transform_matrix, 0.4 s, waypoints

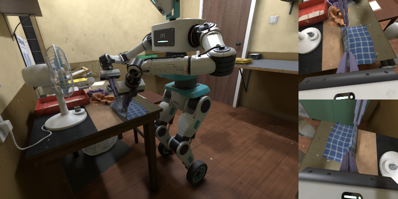R 453 -102 831, 3 59 -81, 100 4 7, 2. L 469 82 832, 4 -59 -81, -100 3 -7, 9. Base. Camera 714 744 1134, -47 -79 -38, -84 53 -6
right matrix: -0.069 0.997 0.033 0.453 0.807 0.037 0.590 -0.102 0.587 0.067 -0.807 0.831; gripper: 0.002
left matrix: -0.066 -0.997 0.039 0.469 -0.807 0.031 -0.590 0.082 0.587 -0.070 -0.806 0.832; gripper: 0.009
base: 0.000 0.000 0.000

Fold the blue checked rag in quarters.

right matrix: -0.274 0.952 0.134 0.423 0.808 0.153 0.570 -0.102 0.522 0.264 -0.811 0.827; gripper: 0.003
left matrix: -0.277 -0.950 0.142 0.441 -0.804 0.148 -0.576 0.084 0.526 -0.274 -0.805 0.827; gripper: 0.006
base: -0.001 0.000 0.000
